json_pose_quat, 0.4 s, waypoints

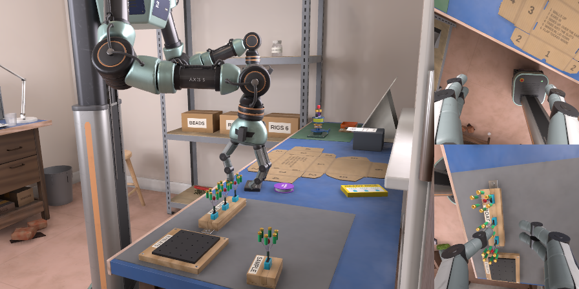R 379 -404 102, -12 5 -99, 91 -39 -13, 43, tips 0 -32 147, 12 29 147, -12 29 147. L 421 313 208, 0 0 -100, 0 -100 0, 126, tips 0 75 145, 12 -74 147, -12 -74 147. Base. Camera 383 -1301 389, -7 97 -22, 100 6 -3
{"right": {"position": [0.379, -0.404, 0.102], "rotation": [0.056, -0.832, -0.550, 0.037], "gripper": 0.043, "thumb": [0.000, -0.032, 0.147], "index": [0.012, 0.029, 0.147], "middle": [-0.012, 0.029, 0.147]}, "left": {"position": [0.421, 0.313, 0.208], "rotation": [0.000, 1.000, 0.000, -0.001], "gripper": 0.126, "thumb": [0.000, 0.075, 0.145], "index": [0.012, -0.074, 0.147], "middle": [-0.012, -0.074, 0.147]}, "base": [0.000, 0.000, 0.000]}

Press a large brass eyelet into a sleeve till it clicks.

{"right": {"position": [0.369, -0.393, 0.096], "rotation": [0.053, -0.832, -0.551, 0.035], "thumb": [0.000, -0.031, 0.146]}, "left": {"position": [0.420, 0.313, 0.209]}}
